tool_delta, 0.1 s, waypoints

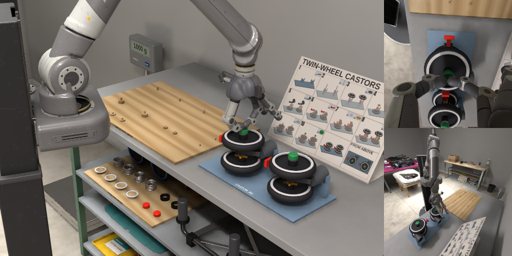R 158 751 1518, 2 100 1, 77 -2 63, 0, tips 0 -15 157, 30 120 161, 0 9 160, -30 122 160. Base. Camera 907, 0 44 90, 100 0 0

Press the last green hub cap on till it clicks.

R500500502499501499540t500480501i500504497m500522500r500503497 B500500500
